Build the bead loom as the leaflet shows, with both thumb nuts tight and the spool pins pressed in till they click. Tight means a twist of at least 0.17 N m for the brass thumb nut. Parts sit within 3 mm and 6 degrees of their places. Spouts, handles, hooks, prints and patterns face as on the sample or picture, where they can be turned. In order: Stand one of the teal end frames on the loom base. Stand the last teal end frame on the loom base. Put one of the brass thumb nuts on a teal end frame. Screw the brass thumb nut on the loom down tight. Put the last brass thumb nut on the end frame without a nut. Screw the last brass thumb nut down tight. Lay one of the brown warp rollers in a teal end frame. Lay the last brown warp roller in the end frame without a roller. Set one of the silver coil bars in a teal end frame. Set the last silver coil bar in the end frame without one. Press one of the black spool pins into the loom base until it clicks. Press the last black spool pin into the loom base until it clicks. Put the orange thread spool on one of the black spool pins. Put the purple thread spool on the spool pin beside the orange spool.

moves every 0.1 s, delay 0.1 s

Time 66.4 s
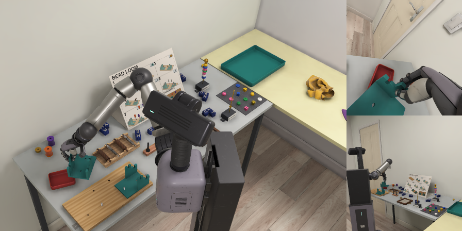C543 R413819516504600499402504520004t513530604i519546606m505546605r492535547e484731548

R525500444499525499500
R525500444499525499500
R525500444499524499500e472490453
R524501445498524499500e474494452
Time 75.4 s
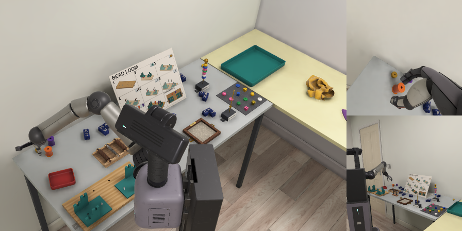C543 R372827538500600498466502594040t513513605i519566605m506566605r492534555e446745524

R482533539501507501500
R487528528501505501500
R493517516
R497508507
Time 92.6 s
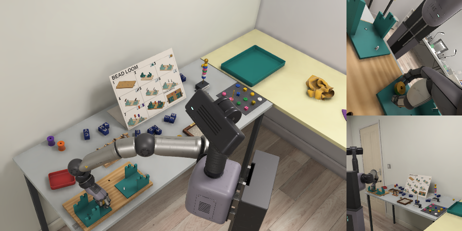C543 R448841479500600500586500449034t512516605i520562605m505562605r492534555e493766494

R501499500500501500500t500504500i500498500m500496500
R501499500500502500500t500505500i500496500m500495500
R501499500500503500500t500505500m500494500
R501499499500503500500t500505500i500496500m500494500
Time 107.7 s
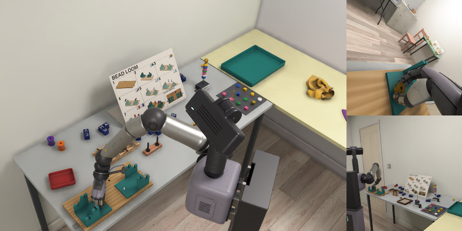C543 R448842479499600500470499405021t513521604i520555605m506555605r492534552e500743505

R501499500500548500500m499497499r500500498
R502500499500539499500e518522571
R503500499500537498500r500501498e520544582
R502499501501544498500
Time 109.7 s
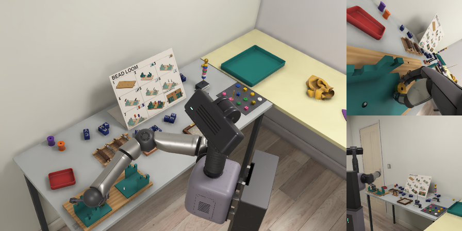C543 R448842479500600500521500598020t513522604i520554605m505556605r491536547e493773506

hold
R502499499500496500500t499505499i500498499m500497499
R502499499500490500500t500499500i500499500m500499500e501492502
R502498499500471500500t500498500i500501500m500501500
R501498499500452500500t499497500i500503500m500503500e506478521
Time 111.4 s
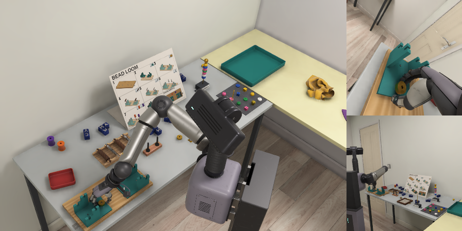C543 R449842479501600501407502464034t513516604i520562605m505562605r492533555e508753534

R496497500499456503500i501501500
R496496501500458501500
R500497501500450499500e484502455
R502498500500441499500
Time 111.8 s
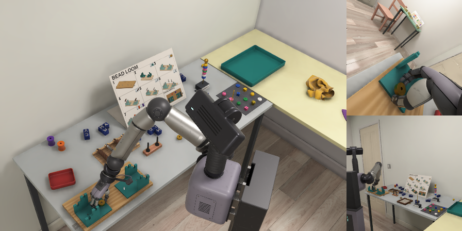C543 R448842479499600500438499422034t513516604i520562605m505562605r492533555e503739513

R503500500500434499500
R503500500501432499500
R503500500501431499500
R502499499501430499500
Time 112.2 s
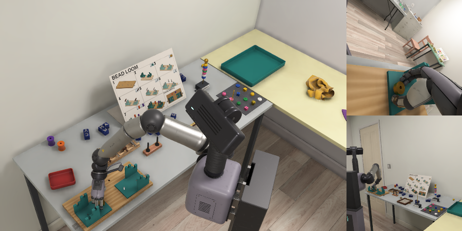C543 R448842479499600499493499400034t513516604i520563605m505562605r492533555e498747503

R502499499500430499500
R501499499500434499500
R501498499500453500500
R501498499500474500500
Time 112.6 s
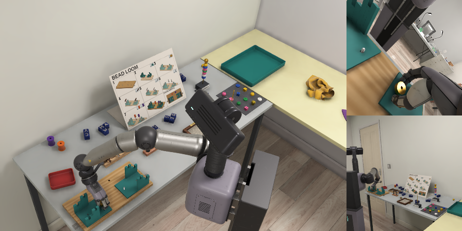C543 R449842479500600500572500431034t513516604i520563605m505562605r492533555e493762495

hold
hold
hold
hold
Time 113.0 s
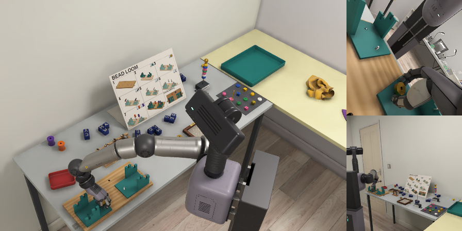C543 R449842479500600500586500449034t513516604i520563605m505562605r492533555e493766493

R500499499500501500500t500504500i500495500m500495500
R501499499500502500500
R501499500500503500500t500504500i500495500m500495500
R501499500500504500500t500504500i500495500m500495500
R500499500500506500500i500495500m500495500
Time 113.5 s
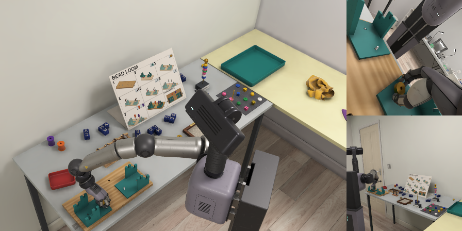C543 R449842479500600500585500448026t513519604i520558605m505557605r492533555e493766493

R500500500500512500500t500503500i500495500m500497500
R500500500500529500500t500502500i499499500m500499499e503481514
R500500500500547500500t500506499i499498499m500497498r500500498
R500499500500560500500t501510497i499496498m500495497e512457525
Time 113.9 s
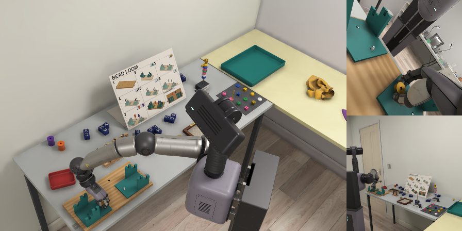C543 R449842479500600500577500437022t512521604i521555606m505555606r492533555e493763494

R501499500500566500500i499494498r500500497
R501498499500568500500t502510497i499493498m500494498
R501498499500569500500t502510498r500500498
R501498500500569500500r500500498e520462518
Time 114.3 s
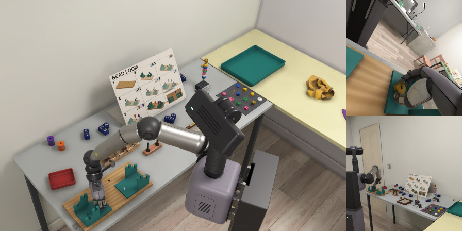C543 R448842479500600500519500402020t512522604i520555605m505555605r492534553e497750502

R501499500500568500500r500500498
R501499500500560499500
R502500499500551499500t502513497i499496499m500497499r500500498e518500553
R503501498500543498500e521529581
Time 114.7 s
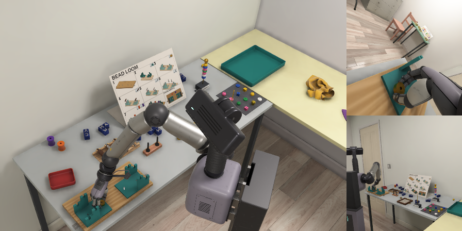C543 R448842479499600499446499416020t513520604i520554605m506553604r492534550e502739509

R504500499501544498500e521549585
R502499501501552499500t504512497r500501498e514555563
R499498501501562501500
R498498502501568502500m499491497
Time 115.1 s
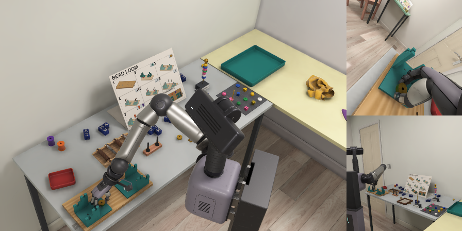C543 R449842479502600500411502454019t512524604i520554605m506557605r492534549e507749532

R498498502500570502500t501508498i499495499m499490497r500501499
R499499501500570502500
R500499501501570502500
R501499501502569501500t498509498m500493498r500501500e476519461
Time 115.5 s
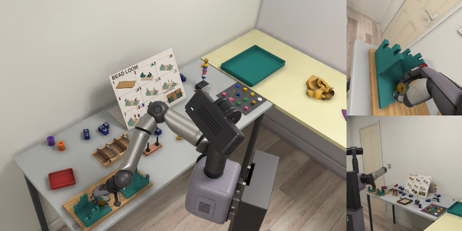C543 R448842479501600499404501528019t516523604i520554605m505555605r492535547e503759530

R501499500501569500500
R502499500501569500500
R502499500501569500500t498511497i500497499m500494498e485526463
R503499500501569500500
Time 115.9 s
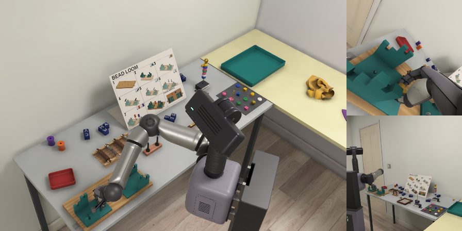C543 R448842479500600499452501588019t515522604i520553605m505555605r492536547e496765516

R503499499501557500500e492515469
R503499499501536500500
hold
R502498499500505500500
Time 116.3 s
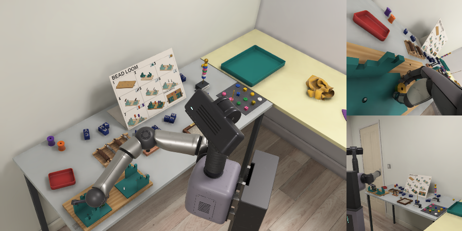C543 R448842479500600500512500599019t514522604i520553605m506555606r492536547e493771506

hold
hold
R502499499500496500500t498508498i499497499m499495498
R502499499500490500500t499503500i500499500m500498500
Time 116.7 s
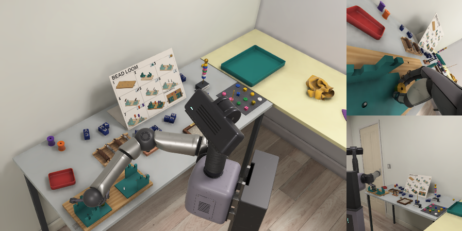C543 R448842479500600500522500598020t514522604i520554605m506555606r492536547e493771505

R502499499500472500500t500499500i500501500m500501500
R501499499500453500500t500498500i500502500m500502500e506481521
R501499500500438500500t499497500i500503500m500503500
R500499500500432500500t499496500i500504500m500504500e514474536
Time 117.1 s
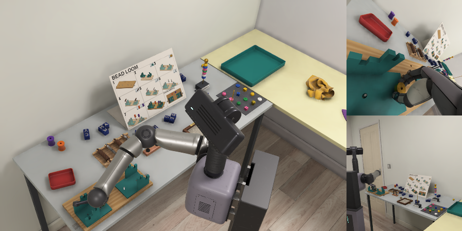C543 R449842479500600500498500600023t515521604i521556605m506557606r492536547e494768508

R501499500500430500500t499495500i500506500m500505500r500499504
R502499499500430500500t499497500m500504499r500498505e521478542
R502499499500430500500t499499500r500498506
R502499499500430500500r500499504
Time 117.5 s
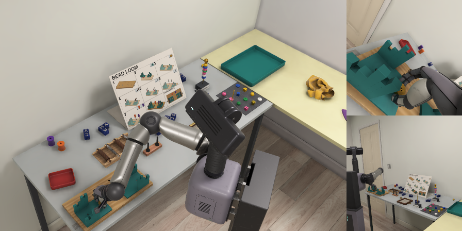C543 R448842479500600500436500577032t514517604i521561605m506561606r492535549e498760519

R502499499500430500500i499500500r500500503
R502499499500430500500r500500502
R502499499500432500500
R502500498499434500500
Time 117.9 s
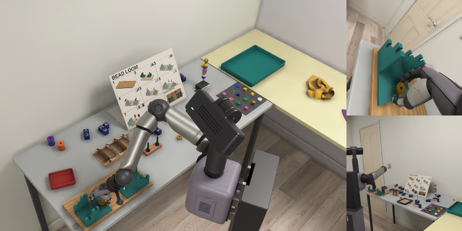C543 R449842479501600500400501499034t513516604i520563605m506563605r492534554e505754532

R501500497499440500500
R498498498499447502500
R496497500499453502500i501500500
R496497501500451501500
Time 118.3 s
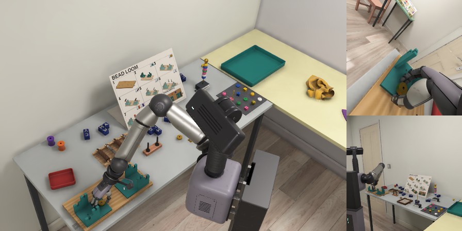C543 R450842479501600500424501435033t513516604i519562605m506563605r492534555e505742521

R500497501500443500500
R502498500500436499500
R503499499501432499500e481534481
R503500499501431499500
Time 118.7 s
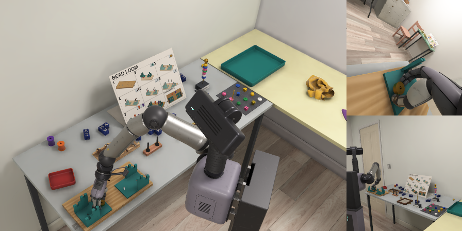C543 R448842479498600500475499403034t513516604i520562605m506563605r492534555e500742505

R502500500501431499500
R502500500501431499500
R502499500501431499500
R502498499500444499500
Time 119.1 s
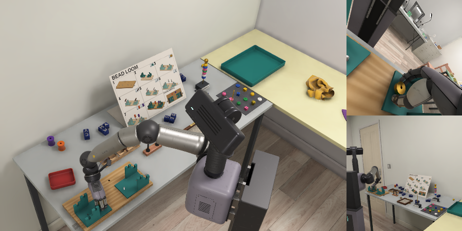C543 R448842479499600500551500414034t513516604i520562605m506563605r492534555e494756498

R501498499500466499500
R501498499500485500500
hold
hold
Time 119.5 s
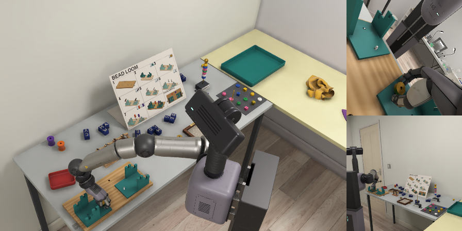C543 R449842479500600500585500448034t513516604i520562605m506563605r492534555e493766493

hold
R500500499500501500500t499505500i500495500m500495500
R500500499500502500500
R500500500500503500500t500505500i500495500
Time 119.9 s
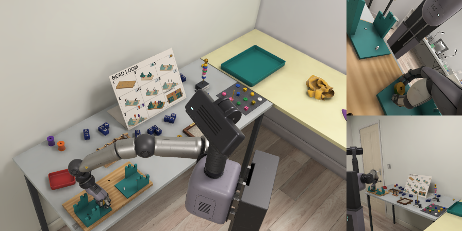C543 R449842479500600500586500449029t513518604i520560605m506561605r492534555e493766492

R500499500500504500500t500504500i500495500m500495500
R501499500500506500500t500504500i500495500m500495500
R501499500500512500500t500499500i499500500m500495500e501492509
R501499500500529500500t501503499i499498499m500500499
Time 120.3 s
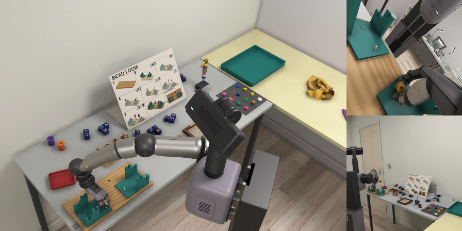C543 R449842479500600500583500444022t512521605i521556606m506556605r492534555e493766493

R500499500500547500500t501508498i499497499m500499499r500500499
R500499500500560500500t502513497i499494499m499497498r500500497
R501499500500566500500m499496499e514455523
R501498499500569500500m500495498
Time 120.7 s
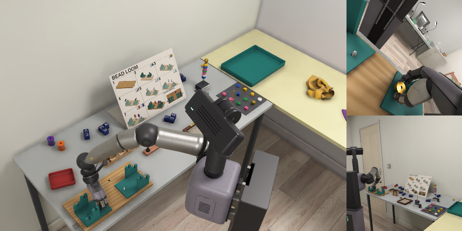C543 R448842479500600500554500416021t512522604i520556605m506556605r492534554e494757498

R501498499500569500500i499493498m500496499r500500498
R501499499500569500500r500500498
R501499499500567500500t502512497r500500498e520470524
R501499499500560500500
